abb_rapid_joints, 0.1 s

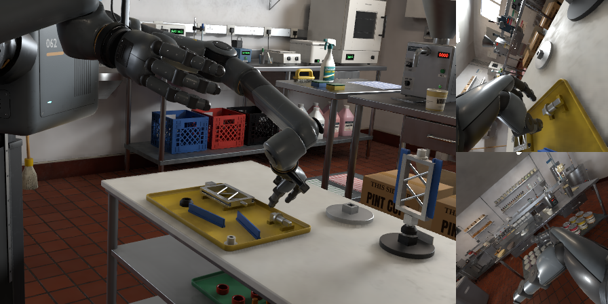R joints -1 82 26 144 -146 80 -33, 511 -281 447, 91 32 -27, 32 -95 -4, 96, tips 17 -13 122, 29 106 123, 6 107 125, -18 107 121. L joints 68 51 -83 76 -130 106 -84, 536 315 79, -40 30 -87, -44 -89 -11, 24, tips 17 -18 123, 26 -74 125, 6 -44 75, -13 -40 67. Torso joints 658. Base. Camera 730 -1006 528, -24 94 -25, 96 26 7
T_ROB_R: MoveAbsJ [-1.5,81.5,26.0,143.8,-145.8,79.8,-32.7], vmax, fine, tool0;
T_ROB_R: g_MoveTo 96.0;
T_ROB_R: Set_thumb [16.8,-12.7,121.9];
T_ROB_R: Set_index [29.1,106.0,123.5];
T_ROB_R: Set_middle [5.6,107.0,124.6];
T_ROB_R: Set_ring [-18.0,106.8,121.1];
T_ROB_L: MoveAbsJ [67.5,50.7,-82.8,75.6,-129.7,105.6,-83.8], vmax, fine, tool0;
T_ROB_L: g_MoveTo 24.3;
T_ROB_L: Set_thumb [16.5,-18.1,123.4];
T_ROB_L: Set_index [26.0,-74.0,124.7];
T_ROB_L: Set_middle [5.6,-43.8,75.0];
T_ROB_L: Set_ring [-13.1,-40.3,66.7];
Set_torso [658.5];
Set_base [0.0,0.0,0.0];

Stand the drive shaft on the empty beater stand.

T_ROB_R: MoveAbsJ [-1.5,81.5,26.1,143.8,-145.8,79.7,-32.8], vmax, fine, tool0;
T_ROB_L: MoveAbsJ [67.4,50.5,-83.2,75.5,-130.3,105.6,-83.7], vmax, fine, tool0;
T_ROB_L: g_MoveTo 24.6;
T_ROB_L: Set_thumb [16.5,-18.1,123.2];
T_ROB_L: Set_index [26.3,-74.6,124.7];
T_ROB_L: Set_middle [5.6,-43.8,75.1];
T_ROB_L: Set_ring [-13.1,-40.2,66.8];
